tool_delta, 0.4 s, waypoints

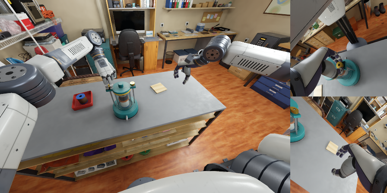R 204 324 466, 0 100 0, -42 0 91, 51, tips 15 14 125, 24 79 125, 6 80 125, -10 40 66, -21 40 59. L -207 338 422, 0 100 0, -58 0 81, 17, tips 15 -32 124, 24 -62 125, 6 -64 125, -10 -43 56, -22 -42 51. Base. Camera 568, 0 71 70, 100 0 0

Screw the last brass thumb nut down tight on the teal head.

R499500501500500500499t500500499i500500500m499500500l500500500 L499500498501501497493t500501500i500499500m500499500r500500500l500500500
